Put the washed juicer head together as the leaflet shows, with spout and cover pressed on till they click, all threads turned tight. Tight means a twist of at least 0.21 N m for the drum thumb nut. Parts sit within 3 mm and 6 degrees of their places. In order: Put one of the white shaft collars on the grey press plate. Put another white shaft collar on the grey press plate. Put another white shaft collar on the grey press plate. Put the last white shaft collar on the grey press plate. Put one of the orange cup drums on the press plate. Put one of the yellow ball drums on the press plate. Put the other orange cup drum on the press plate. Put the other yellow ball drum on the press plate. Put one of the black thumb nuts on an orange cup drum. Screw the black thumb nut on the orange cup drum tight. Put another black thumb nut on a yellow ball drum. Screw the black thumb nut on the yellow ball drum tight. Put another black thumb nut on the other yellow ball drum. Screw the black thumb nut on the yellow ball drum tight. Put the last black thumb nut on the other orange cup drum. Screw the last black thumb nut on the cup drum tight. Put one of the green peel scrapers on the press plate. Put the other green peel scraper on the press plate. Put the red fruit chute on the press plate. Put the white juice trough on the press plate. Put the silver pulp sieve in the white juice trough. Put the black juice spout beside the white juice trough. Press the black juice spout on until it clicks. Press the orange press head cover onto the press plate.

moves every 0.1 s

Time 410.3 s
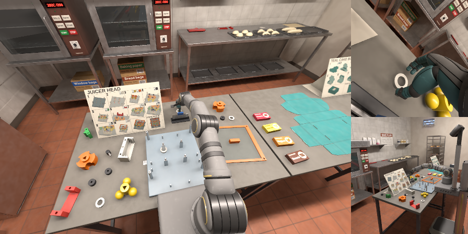C547 R506673430500600500480501598047t513509605i518568605m503569605e528602331 E488547

R500513499t500504500i500495500m500495500
R500510499t500504500i500495500m500495500
Rt500504500i500495500m500495500
Rt500504500i500494500m500495500
Rt500504500i500494500m500495500
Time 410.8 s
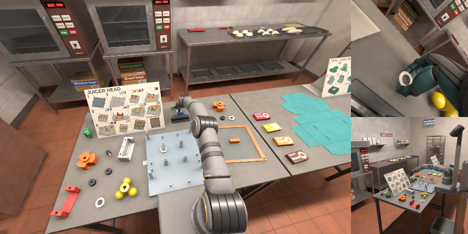C547 R506677429500600500480500598035t513514605i518561606m503562605e528604332 E488547

Rt500505500i500494500m500495500
Rt500501500i500498500m501500500
Rt500505499i500497499m500500499
R501498500t500510498i499494498m500498499
R502487500t501513497i499493498m500497499
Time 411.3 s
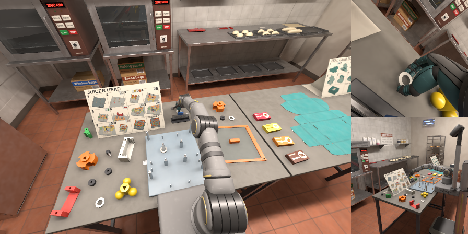C547 R506677429500600500480500598032t513515605i518559606m504560605e528604332 E488547

R507475501
R522467503i500491498m500496499
R540467504t501511498m500495499
R557470504
R567474502
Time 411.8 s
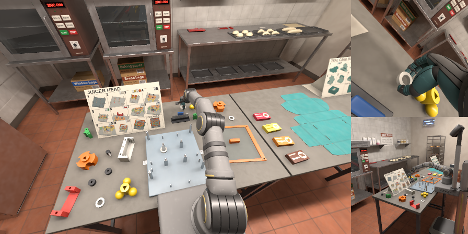C547 R516666431500600500480500598030t513516604i518559605m503559605e534598331 E488547

R572476498
R573478494
R573478490
R573478486
R572478481
